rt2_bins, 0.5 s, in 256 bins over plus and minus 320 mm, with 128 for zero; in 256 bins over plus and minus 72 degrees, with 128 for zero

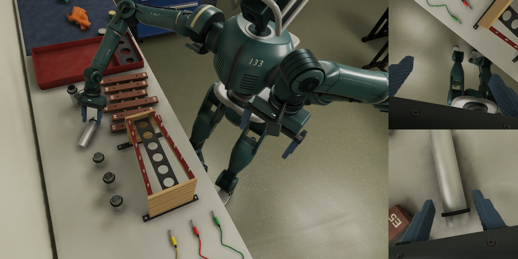R 494 -443 47, 43 24 -87, 49 -87 0, 56. L 402 249 523, 0 0 -100, 0 -100 0, 110. Base. Camera 820 316 1029, -50 -32 -80, -65 76 10

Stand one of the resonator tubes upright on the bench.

0 133 131 119 128 128 129 126 128 128 128 128 128 128 0 128 128 128
